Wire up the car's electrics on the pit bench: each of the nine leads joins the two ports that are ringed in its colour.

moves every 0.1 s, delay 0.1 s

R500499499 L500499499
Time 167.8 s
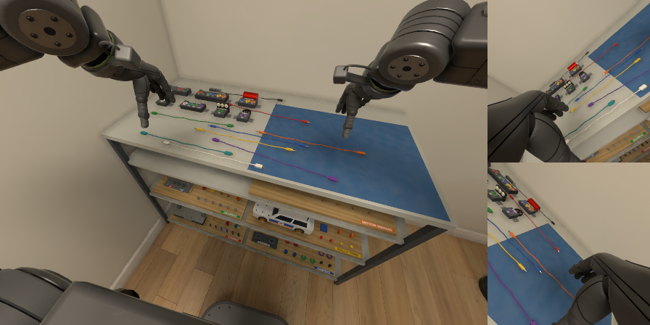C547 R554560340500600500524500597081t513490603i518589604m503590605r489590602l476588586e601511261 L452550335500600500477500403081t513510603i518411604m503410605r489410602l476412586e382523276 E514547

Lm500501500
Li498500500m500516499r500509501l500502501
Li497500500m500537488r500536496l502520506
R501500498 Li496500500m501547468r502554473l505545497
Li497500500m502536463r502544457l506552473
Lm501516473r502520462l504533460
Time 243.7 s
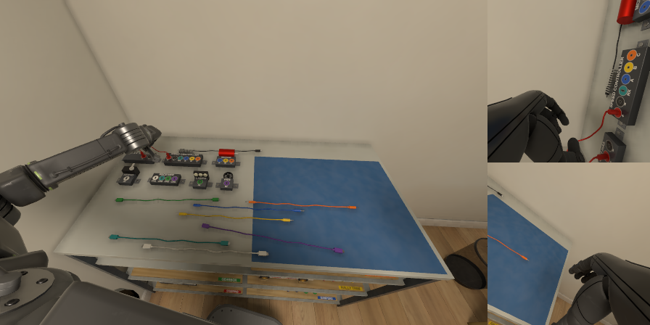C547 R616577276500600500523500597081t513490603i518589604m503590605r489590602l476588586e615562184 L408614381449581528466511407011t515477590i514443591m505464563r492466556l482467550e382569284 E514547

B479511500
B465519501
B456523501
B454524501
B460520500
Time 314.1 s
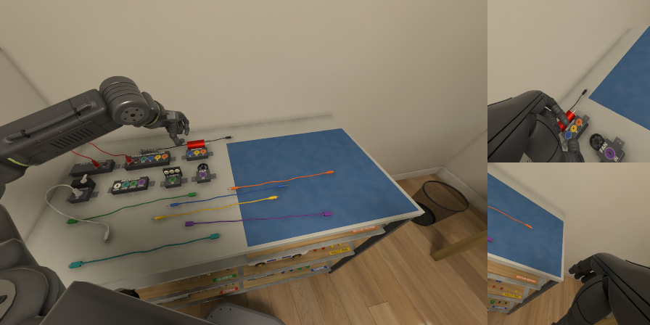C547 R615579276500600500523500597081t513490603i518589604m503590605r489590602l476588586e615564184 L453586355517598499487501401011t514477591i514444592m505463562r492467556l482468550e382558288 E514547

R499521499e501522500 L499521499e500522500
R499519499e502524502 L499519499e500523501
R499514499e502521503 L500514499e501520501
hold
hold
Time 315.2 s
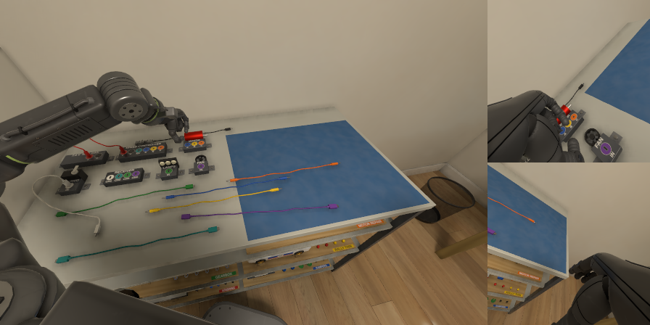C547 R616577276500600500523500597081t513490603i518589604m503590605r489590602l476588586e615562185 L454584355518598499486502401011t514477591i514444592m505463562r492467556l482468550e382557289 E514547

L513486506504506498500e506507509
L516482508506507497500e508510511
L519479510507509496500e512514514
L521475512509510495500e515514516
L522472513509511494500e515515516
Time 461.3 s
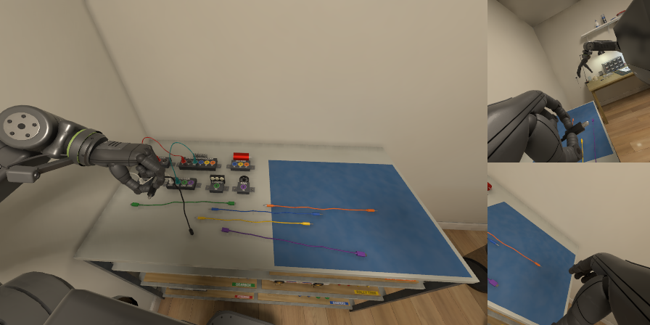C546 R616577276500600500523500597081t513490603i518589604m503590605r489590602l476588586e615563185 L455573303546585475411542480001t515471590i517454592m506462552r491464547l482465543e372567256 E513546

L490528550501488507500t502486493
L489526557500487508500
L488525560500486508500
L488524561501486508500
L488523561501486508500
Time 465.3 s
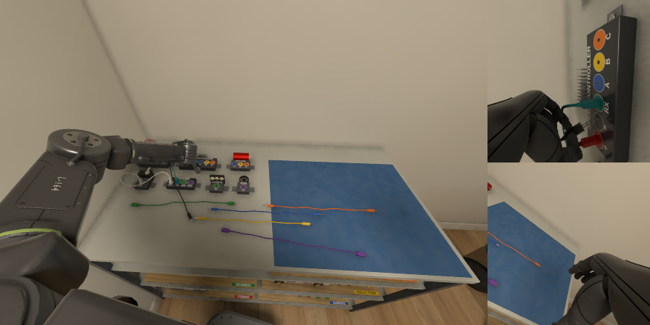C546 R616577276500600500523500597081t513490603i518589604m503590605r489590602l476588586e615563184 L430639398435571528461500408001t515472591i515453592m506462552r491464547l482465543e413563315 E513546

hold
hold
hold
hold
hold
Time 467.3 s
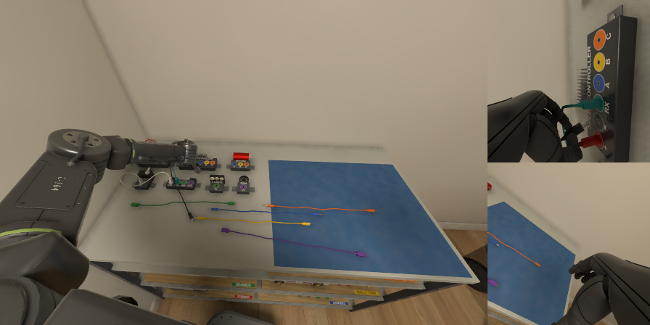C546 R616577276500600500523500597081t513490603i518589604m503590605r489590602l476588586e615563184 L430639398435571528461500408001t515472591i515453592m506462552r491464547l482465543e413563315 E513546

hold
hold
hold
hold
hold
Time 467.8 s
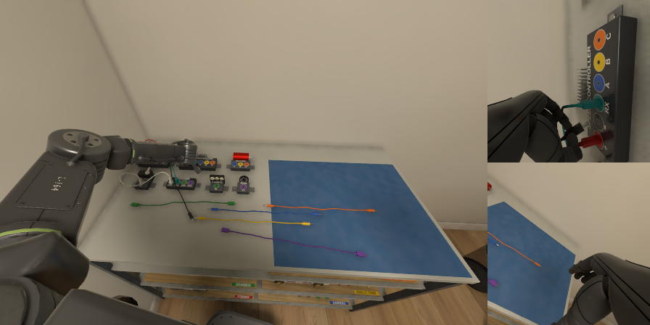C546 R616577276500600500523500597081t513490603i518589604m503590605r489590602l476588586e615563184 L430639398435571528461500408001t515472591i515453592m506462552r491464547l482465543e413563315 E513546

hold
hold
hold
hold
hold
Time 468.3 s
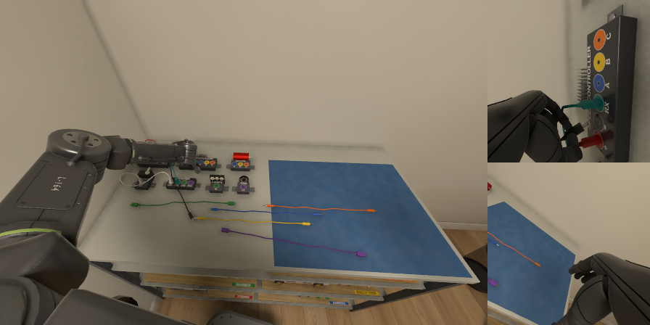C546 R616577276500600500523500597081t513490603i518589604m503590605r489590602l476588586e615563184 L430639398435571528461500408001t515472591i515453592m506462552r491464547l482465543e413563315 E513546

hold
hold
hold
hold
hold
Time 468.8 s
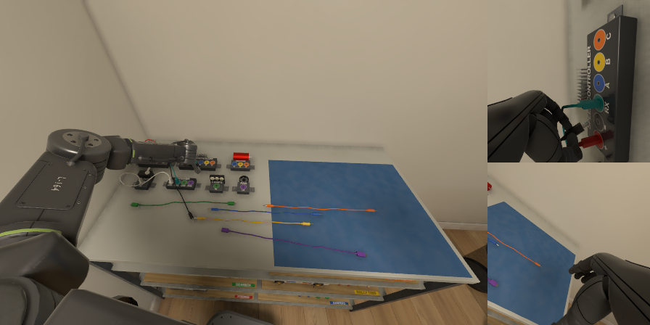C546 R616577276500600500523500597081t513490603i518589604m503590605r489590602l476588586e615563184 L430639398435571528461500408001t515472591i515453592m506462552r491464547l482465543e413563315 E513546

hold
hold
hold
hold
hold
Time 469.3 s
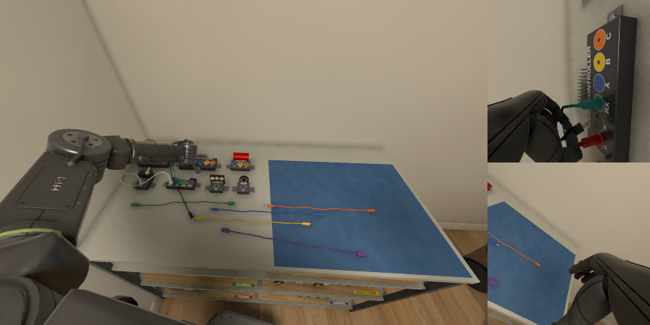C546 R616577276500600500523500597081t513490603i518589604m503590605r489590602l476588586e615563184 L430639398435571528461500408001t515472591i515453592m506462552r491464547l482465543e413563315 E513546

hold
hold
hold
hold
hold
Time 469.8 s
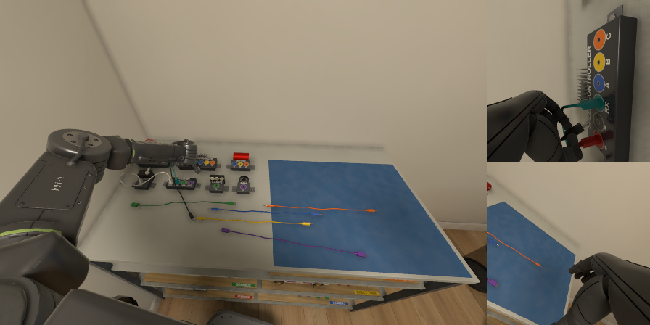C546 R616577276500600500523500597081t513490603i518589604m503590605r489590602l476588586e615563184 L430639398435571528461500408001t515472591i515453592m506462552r491464547l482465543e413563315 E513546

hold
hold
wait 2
L500500499
L499504498t500494497i501507496
L499507498
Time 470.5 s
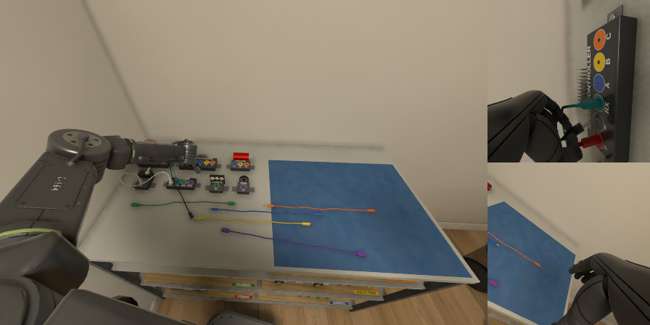C546 R616577276500600500523500597081t513490603i518589604m503590605r489590602l476588586e615563184 L430639398435571528461500408001t515472591i515453592m506462552r491464547l482465543e413563315 E513546

L499509497i501506497m500500501
L499508498r500500501
L498507500t500495498
L496505502m500500501
L496503504r500501501l500501501
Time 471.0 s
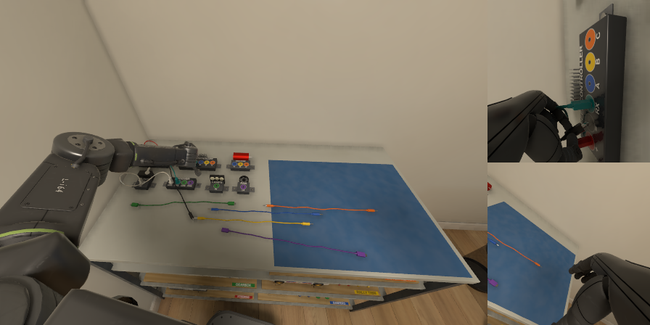C546 R616577276500600500523500597081t513490603i518589604m503590605r489590602l476588586e615563184 L430643398435571528461500408001t515472591i515453592m506462553r491464548l482465543e414566315 E513546

L496502504
L498502501
L500503499m500500501
Li501505497l501500500
L501502498
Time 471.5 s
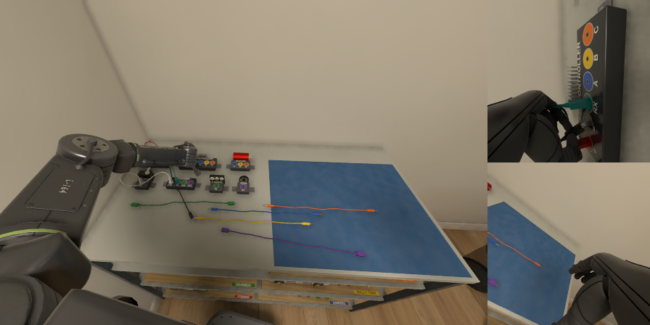C546 R616577276500600500523500597081t513490603i518589604m503590605r489590602l476588586e615563184 L429644399435571528461500408001t514472591i515453592m506462554r491465548l481466544e415567315 E513546

L503500497i501506497
L504499497t501493497i501507496m500500499r500499499
L506499496i502508495l500499499
L506499496t502492496i502509495
L507500496t502491495i502510494m500500499
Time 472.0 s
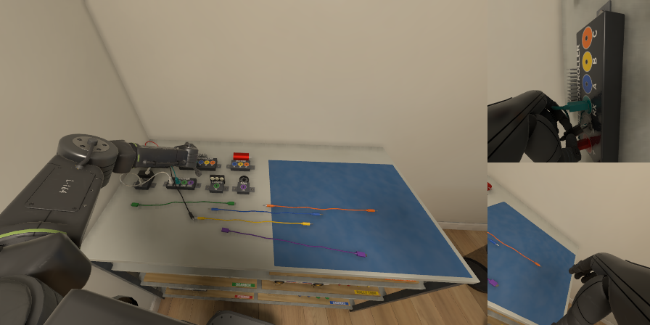C546 R616577276500600500523500597081t513490603i518589604m503590605r489590602l476588586e615563184 L431644398435571528461500408001t513472591i516453592m506462554r492464548l482465543e415566315 E513546

L507500496t502490495
hold
Lr500500499
hold
hold
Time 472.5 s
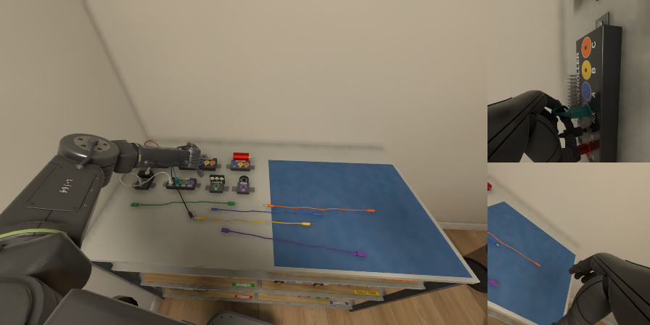C546 R616577276500600500523500597081t513490603i518589604m503590605r489590602l476588586e615563184 L433644397435571528461500408001t513471591i517453593m506462553r492464547l482465543e415566315 E513546

L499500498
hold
hold
hold
hold
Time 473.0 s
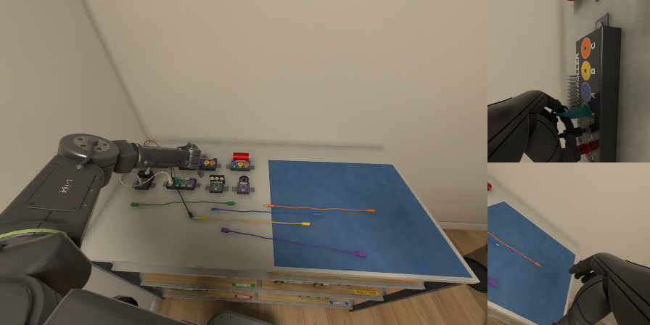C546 R616577276500600500523500597081t513490603i518589604m503590605r489590602l476588586e615563184 L433644397435571528461500408001t513471591i517453593m506462553r492464547l482465543e415566315 E513546

hold
L499501497504500501500t503488494i501513492
L500501496507500500500
L500502496508500500500
L500503497507500499500
hold
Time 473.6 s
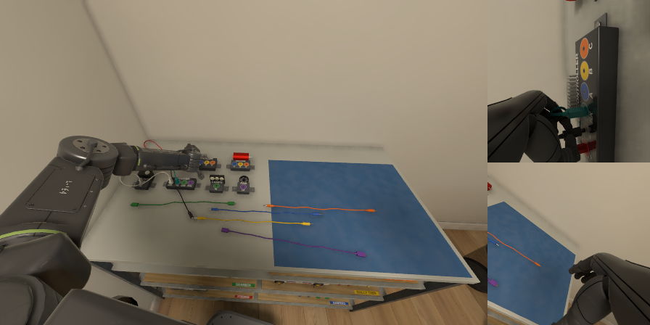C546 R616577276500600500523500597081t513490603i518589604m503590605r489590602l476588586e615563184 L433644397435569532461506408001t513471591i515453593m506462553r492464547l482465543e415568314 E513546

hold
hold
L499502499
hold
hold
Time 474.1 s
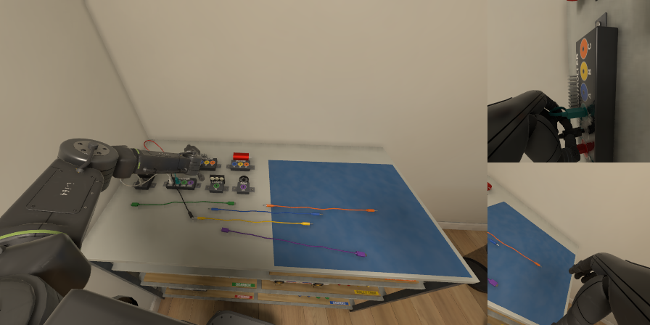C546 R616577276500600500523500597081t513490603i518589604m503590605r489590602l476588586e615563185 L433644397435568534461509408001t513471591i515453593m506462553r492464547l482465543e414569314 E513546

Lt505480488i505520485m500500501r500500501
Lt506472479i507526475
Lt507470476i508527472
Li508528471
L499503500498500501500i508529470m500500499r500500499
L499505500497500502500
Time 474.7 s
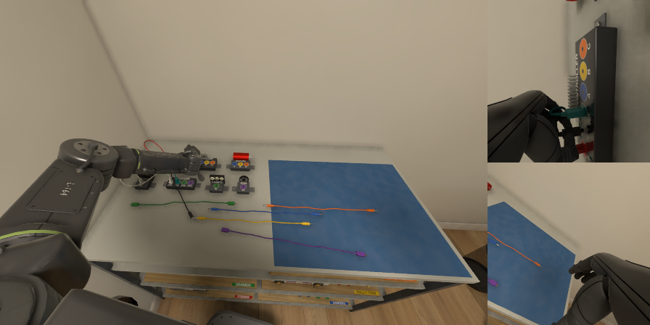C546 R616577276500600500523500597081t513490603i518589604m503590605r489590602l476588586e615563185 L433644397435568534461508408000t512468590i515450594m506462554r492464548l482465543e415569315 E513546

L499507500
L499509499500500500500
L498511499
L498512499502501499500
L497511500
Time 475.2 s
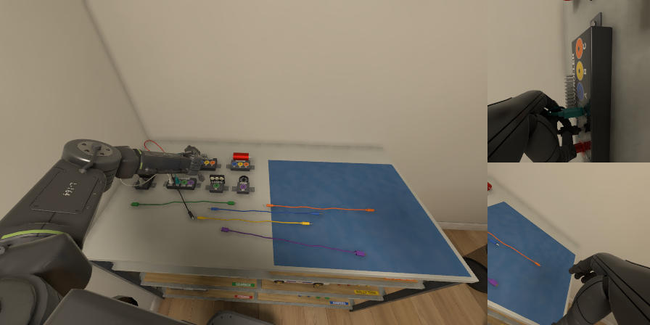C546 R616577276500600500523500597081t513490603i518589604m503590605r489590602l476588586e615563186 L432646397434568533461508408000t510466588i515449594m506462553r492464547l482465543e415570316 E513546

hold
Lt509475480
hold
L498508500499500500500
Le504500502
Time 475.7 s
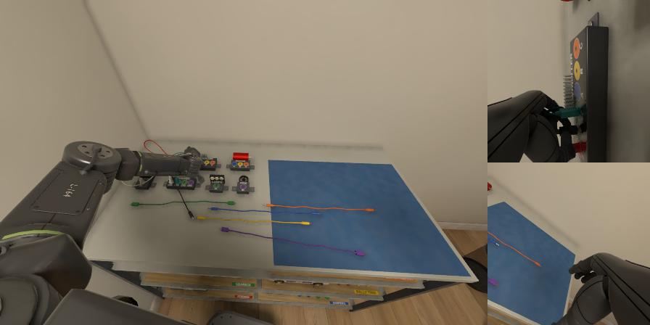C546 R615577276500600500523500597081t513490603i518589604m503590605r489590602l476588586e615563186 L432646397435568535461509408000t510466588i515448593m506462553r492464547l482465543e415571315 E513546

hold
L498508501
hold
hold
L497508500
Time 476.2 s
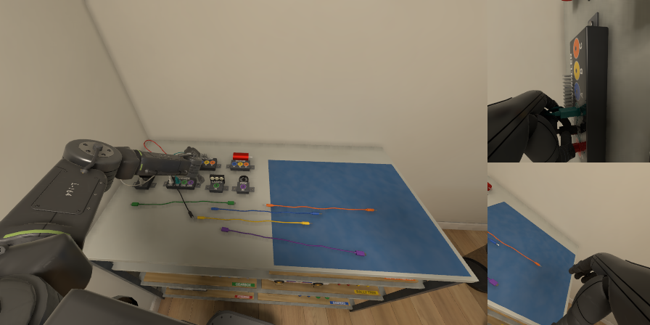C546 R615577276500600500523500597081t513490603i518589604m503590605r489590602l476588586e615563186 L432646397435568535461509408000t510466588i515448593m506462553r492464547l482465543e415570316 E513546

L497509499
L496509498500500500500
L496510497
L496510498
hold
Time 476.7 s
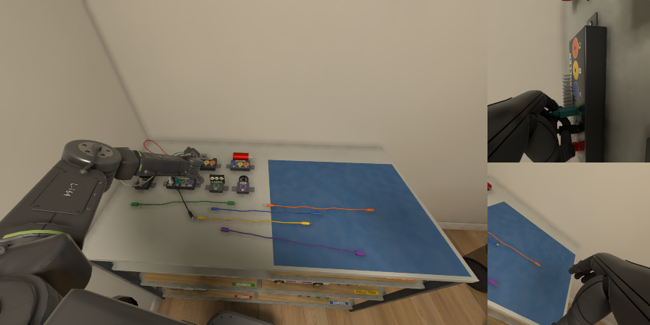C546 R615577276500600500523500597081t513490603i518589604m503590605r489590602l476588586e615563186 L432647396435568535461510408000t510465588i514447593m506462553r492464547l482465543e414570315 E513546

hold
hold
hold
hold
hold
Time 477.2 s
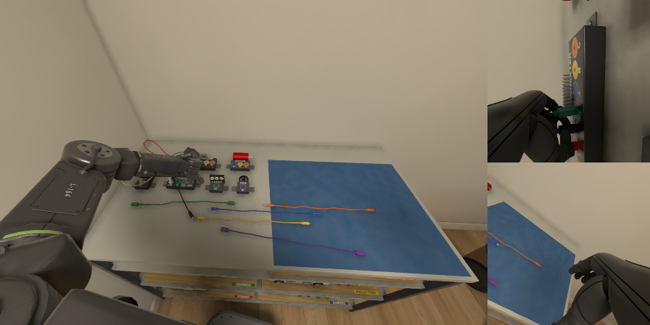C546 R615577276500600500523500597081t513490603i518589604m503590605r489590602l476588586e615563186 L432647396435568535461510408000t510464587i514446593m506462553r492464547l482465543e414570315 E513546

hold
hold
hold
hold
hold
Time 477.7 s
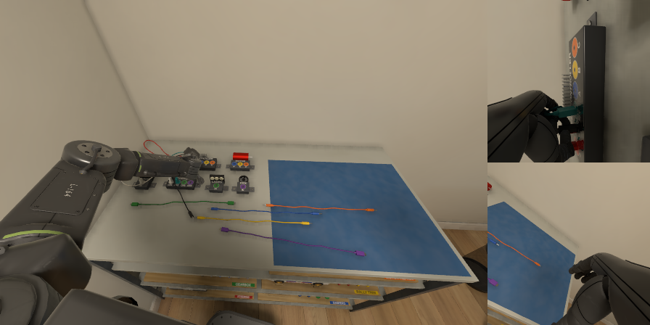C546 R615577276500600500523500597081t513490603i518589604m503590605r489590602l476588586e615563186 L432647396435568535461510408000t510464587i514446593m506462553r492464547l482465543e414570315 E513546

L498504499t510478482i509533472
L499500500500500500500t508482487i507531477m500500501r500500501l500501501
L499499500t506496497i504516491m500501505r500500503l501501503
L500499500t504510502i500501497m500501507r500501505l500501504
L500498498t504512502i500496498m499499506r500502507l500502506
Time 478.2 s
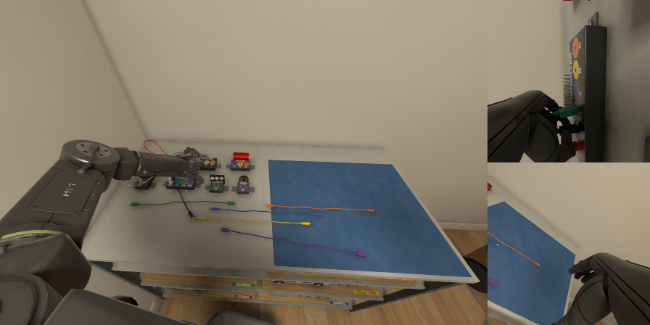C546 R616577276500600500523500597081t513490603i518589604m503590605r489590602l476588586e615563185 L432646396436568535461511408000t511467589i515448593m506463556r492464549l482466545e414569314 E513546

L502496496t503512502i500494499m499500507r500502506l500501504
L503491496t500507501i499495500m500500504r500502505l501501502
L503488497t500502500i500498500m500500504r500500503l501500501
L503486497m501500500r500500501
L502486498t500499500i500501500m500500499r500499499l500500501
